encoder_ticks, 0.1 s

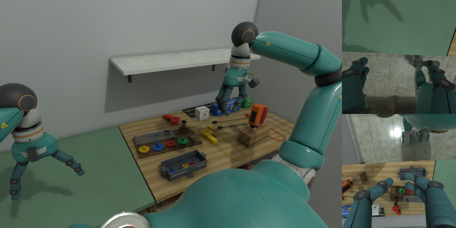R joints 30 139 52 106 -30 105 149, 311 -207 333, 0 0 -100, 0 100 0, 25, tips 0 -21 146, 12 21 147, -12 21 147. L joints 155 112 -86 121 -60 112 -43, 361 362 221, 0 0 -100, 0 -100 0, 126, tips 0 75 145, 12 -74 147, -12 -74 147. Torso joints 291. Base. Camera -94 239 617, 78 -41 -48, -46 -89 2
2386,3633,2640,3256,1702,3246,3740,25,0,-21,146,12,21,147,-12,21,147,3814,3319,1066,3423,1370,3325,1554,126,0,75,145,12,-74,147,-12,-74,147,291,0,0,2048

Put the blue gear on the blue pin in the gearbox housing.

2407,3623,2613,3257,1697,3242,3724,26,0,-22,146,12,21,147,-12,21,147,3814,3320,1066,3423,1370,3326,1554,126,0,75,145,12,-74,147,-12,-74,147,291,0,0,2048
